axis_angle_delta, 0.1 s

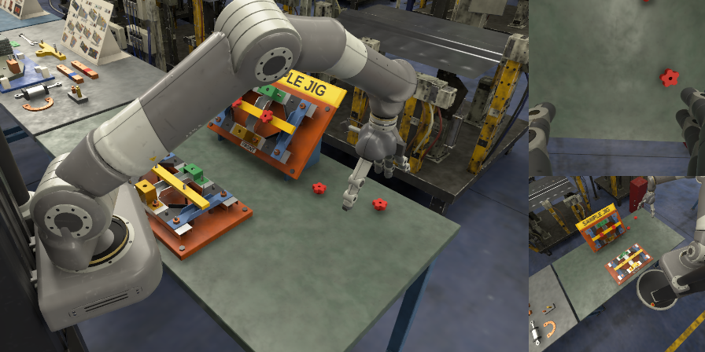R 704 12 167, 1 0 -100, 94 33 1, 152, tips 0 -90 176, 30 87 178, 0 88 179, -30 120 161. Base. Camera 105 -615 812, 35 72 -60, 90 -43 1

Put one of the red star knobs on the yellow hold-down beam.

position: 2.4 1.2 -2.2; rotation: 0.00 -0.09 -1.00 12.5; gripper: 13.4; thumb: 0.0 1.1 0.0; index: 0.0 -1.1 0.0; middle: 0.0 -1.1 0.0; ring: 0.0 0.5 -0.5
base: 0.0 0.0 0.0
